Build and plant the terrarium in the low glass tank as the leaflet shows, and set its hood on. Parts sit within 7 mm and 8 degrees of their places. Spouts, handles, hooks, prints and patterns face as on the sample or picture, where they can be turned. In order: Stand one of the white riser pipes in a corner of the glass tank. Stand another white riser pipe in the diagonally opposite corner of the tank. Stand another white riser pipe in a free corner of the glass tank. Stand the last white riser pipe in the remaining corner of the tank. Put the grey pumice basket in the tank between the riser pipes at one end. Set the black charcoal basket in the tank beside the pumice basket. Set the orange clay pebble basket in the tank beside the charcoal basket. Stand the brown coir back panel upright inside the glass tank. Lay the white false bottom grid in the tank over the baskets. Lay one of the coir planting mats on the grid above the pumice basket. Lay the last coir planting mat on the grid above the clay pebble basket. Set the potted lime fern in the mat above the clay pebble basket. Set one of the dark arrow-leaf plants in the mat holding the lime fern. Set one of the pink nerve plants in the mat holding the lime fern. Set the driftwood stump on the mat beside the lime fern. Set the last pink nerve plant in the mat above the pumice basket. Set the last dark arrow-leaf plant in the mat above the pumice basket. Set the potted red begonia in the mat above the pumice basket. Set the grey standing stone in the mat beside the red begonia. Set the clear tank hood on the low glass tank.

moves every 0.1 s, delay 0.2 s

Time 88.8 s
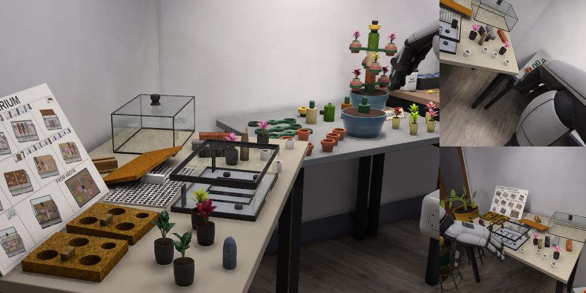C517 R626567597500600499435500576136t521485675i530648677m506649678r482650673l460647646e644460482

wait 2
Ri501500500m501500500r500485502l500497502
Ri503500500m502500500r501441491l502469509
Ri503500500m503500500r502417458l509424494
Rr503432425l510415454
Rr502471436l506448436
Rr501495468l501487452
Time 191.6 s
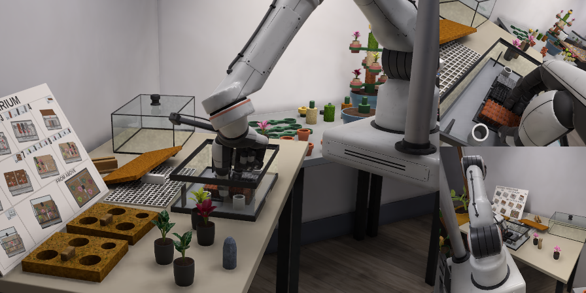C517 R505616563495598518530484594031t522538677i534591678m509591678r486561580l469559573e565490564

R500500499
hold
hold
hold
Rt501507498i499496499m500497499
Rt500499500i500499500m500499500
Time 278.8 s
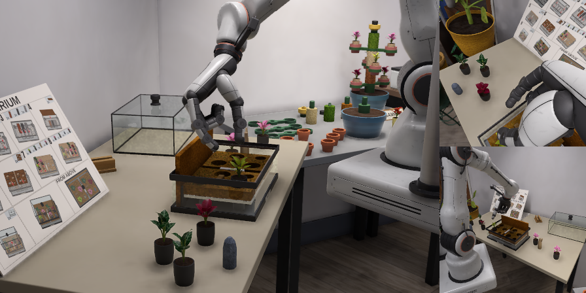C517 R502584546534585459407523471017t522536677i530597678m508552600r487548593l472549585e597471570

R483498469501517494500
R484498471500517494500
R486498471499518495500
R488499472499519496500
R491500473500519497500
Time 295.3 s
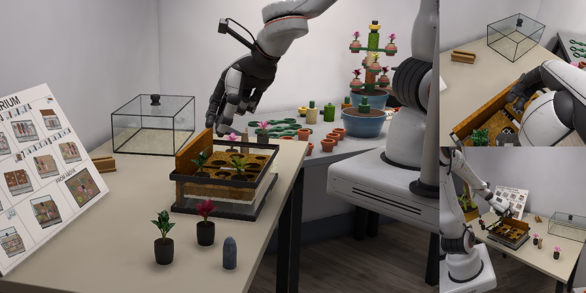C517 R500581569465593487487509599060t521525677i533608678m509606677r486555594l470555585e618469567

R503497524501519496500
R503498523501519496500
R503498523501518496500
R502499522500518496500
R502500522500518496500
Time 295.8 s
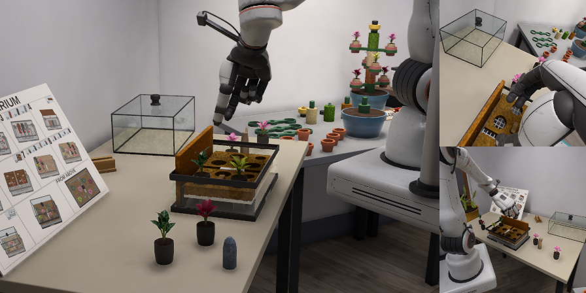C517 R502579582469595500522507597062t521525677i533608678m509608677r486557594l470555584e609469565

R502500522500518496500
R503500521500518497500
R503501521499518497500
R503502521499517496500
R502502521499518496500
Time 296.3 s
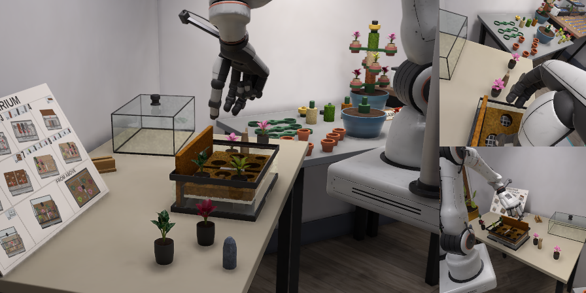C517 R504578594478597508555506584062t521525677i533608678m509608677r486557594l470555584e597471565

R502502521499518497500
R503503522498518497500
R503504522498517497500
R503504522498517497500
R503505522497518498500
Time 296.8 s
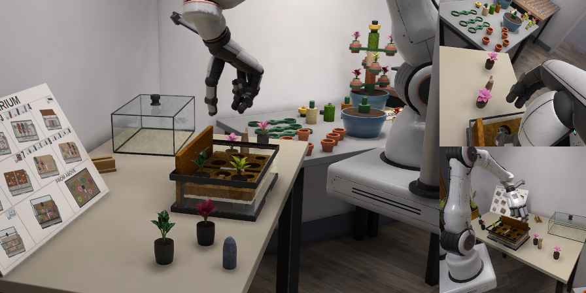C517 R505580606488599511580504560062t521525677i533608678m509608677r486557594l470555584e584475568

R503506522497518498500
R503507522497517498500
R503509523497517498500
R504511524497517499500
R504514523497518499500
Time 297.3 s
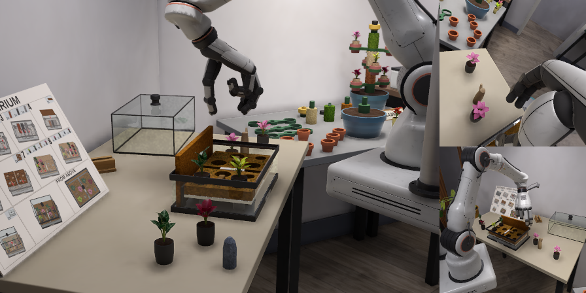C517 R507583618496600508596502529062t521525677i533608678m509608677r486557594l470555584e573481576

R504517523497518499500
R503520519497516499500
R503522514497513500500
R503519509498510501500
R503514505499507501500
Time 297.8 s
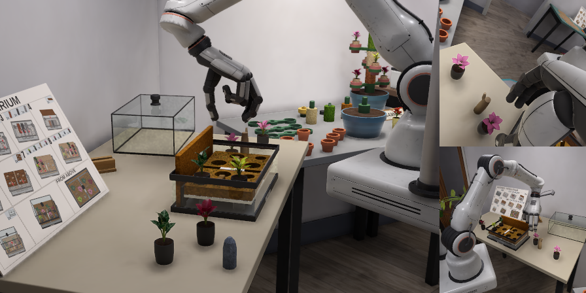C517 R508592630501600502600499496062t521525677i533608678m509608677r486557594l470555584e563490588

R502506501
hold
hold
R501499500
R501501500
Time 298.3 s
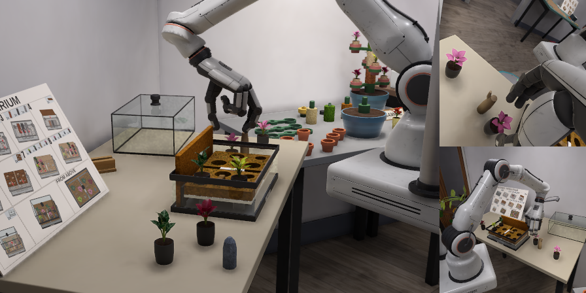C517 R509599632501600500599499484062t521525677i533608678m509608677r486557594l470555584e560493592

R501508499
R502517497
R502524498
R502527499
R502524500
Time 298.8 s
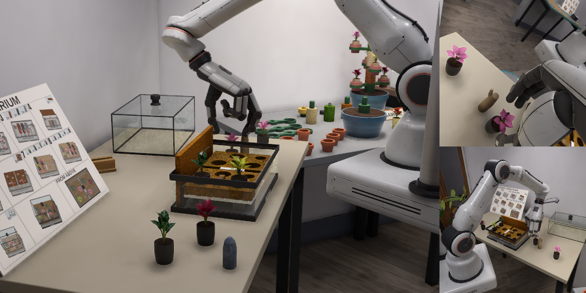C517 R509603632501600500599499485062t521525677i533608678m509608677r486557594l470555584e559494592

R502519500
R502514500
R501510500
R501505500
hold
